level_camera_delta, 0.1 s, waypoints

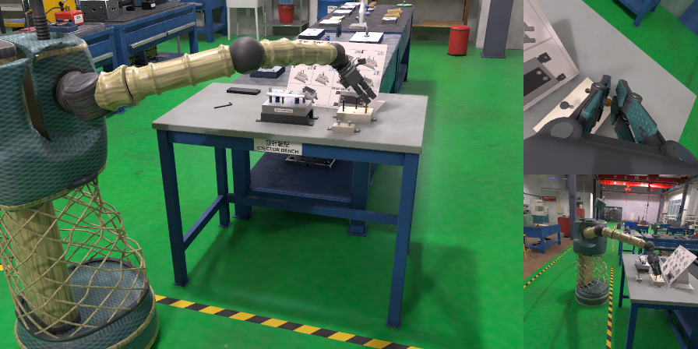R 412 601 1993, 64 77 9, 14 -1 -99, 13. Base. Camera 706, -1 42 91, 100 3 0

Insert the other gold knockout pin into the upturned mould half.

R500478500500500500487 B500500500
